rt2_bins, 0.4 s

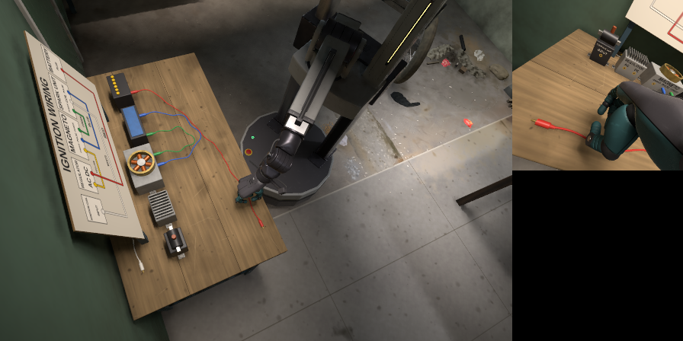R 632 137 883, 4 20 -98, 85 -52 -7, 2, tips 17 33 104, 18 63 105, 6 36 86, -9 32 78, -19 32 71. Base. Camera 1002 291 2019, -39 -18 -91, -66 74 14

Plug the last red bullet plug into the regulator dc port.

0 131 181 102 127 127 157 250 128 128 128 128 128 128 128 128 128 128 128 128 128 128 128 128 128 128
